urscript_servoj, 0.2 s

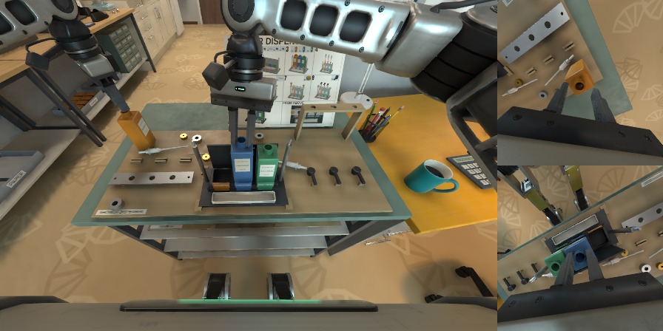R joints 96 13 -86 87 111 -96 -90, 384 16 185, -25 6 -97, 23 97 0, 23. L joints 99 48 -93 66 95 -95 -25, 540 364 174, 0 -1 -100, 67 74 0, 44. Torso joints 388. Base. Head 0 52. Camera 115 0 434, 62 0 -79, 0 -100 0
servoj([1.6804, 0.2229, -1.4973, 1.5254, 1.9314, -1.6744, -1.5720]) # right
rq_move(203) # right
servoj([1.7288, 0.8449, -1.6306, 1.1467, 1.6501, -1.6618, -0.4368]) # left
rq_move(154) # left
set_torso([0.388])
set_base([0.000, 0.000, 0.0000])
set_head([0.0013, 0.9079])

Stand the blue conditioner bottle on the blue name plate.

servoj([1.6581, 0.2258, -1.5081, 1.5342, 1.9104, -1.6565, -1.5724]) # right
rq_move(227) # right
set_base([0.000, 0.000, -0.0003])
set_head([0.0039, 0.9070])
